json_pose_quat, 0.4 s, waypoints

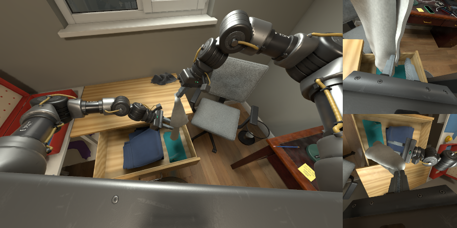R 504 -15 515, -3 48 -88, -47 77 43, 4. L 457 22 313, 1 -81 -58, -100 -1 0, 28. Base. Head 3 54. Camera 123 4 890, 58 3 -81, 5 -100 0
{"right": {"position": [0.504, -0.015, 0.515], "rotation": [0.046, -0.237, 0.940, 0.242], "gripper": 0.004}, "left": {"position": [0.457, 0.022, 0.313], "rotation": [0.320, 0.632, -0.626, 0.326], "gripper": 0.028}, "base": [0.000, 0.000, 0.000], "head": [0.052, 0.948]}

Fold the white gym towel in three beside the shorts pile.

{"right": {"rotation": [0.046, -0.238, 0.939, 0.242], "gripper": 0.002}, "left": {"position": [0.456, 0.018, 0.311], "gripper": 0.010}, "head": [0.049, 0.950]}
